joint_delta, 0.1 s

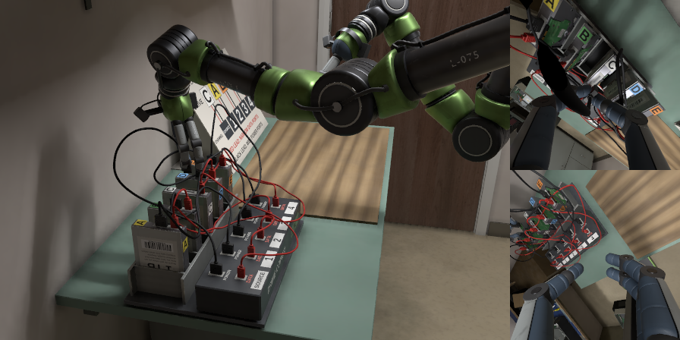R joints 22 5 137 61 -102 138, 470 -223 309, 27 27 -92, -52 -77 -38, 32, tips 0 -25 145, 12 24 147, -12 24 147. L joints -17 55 47 21 -79 146, 733 -9 228, -16 8 -98, 60 -79 -16, 12, tips 0 1 143, 12 -13 143, -12 -42 147. Torso joints 722. Base. Camera 329 954 690, 24 -87 -43, -97 -25 -2

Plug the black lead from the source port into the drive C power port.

R500500500500500500499t500500501i500500500m500500500 L500497467501535492488t500479487i500529483m500500500 B500500500
